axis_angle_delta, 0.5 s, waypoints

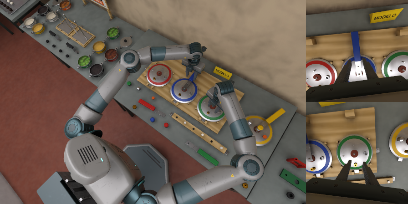R 672 -170 950, 0 0 -100, -17 -99 0, 44. L 764 65 941, 0 0 -100, 13 -99 0, 44. Base. Camera 254 -238 1961, 19 34 -92, 68 -72 -12

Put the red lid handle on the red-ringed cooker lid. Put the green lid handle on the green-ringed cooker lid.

right position: -12.9 -5.1 0.2; rotation: 0.00 0.00 -1.00 41.1
left position: -12.9 2.4 1.1; rotation: 0.00 0.01 1.00 38.0; gripper: 4.5
base: 0.0 0.0 0.0
